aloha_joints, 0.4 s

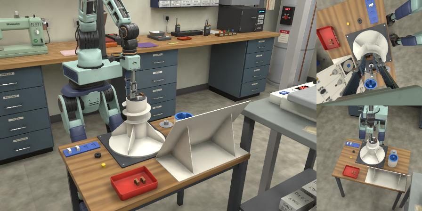R joints 17 18 21 124 -10 39 109, 414 10 275, 1 -1 -100, -99 14 -1, 27. Torso joints 403. Base. Camera 1421 -655 737, -71 58 -40, 63 77 1
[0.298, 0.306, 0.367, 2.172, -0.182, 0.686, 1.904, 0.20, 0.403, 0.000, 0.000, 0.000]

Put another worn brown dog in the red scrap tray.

[0.300, 0.297, 0.370, 2.170, -0.176, 0.695, 1.900, 0.11, 0.403, 0.000, 0.000, 0.000]
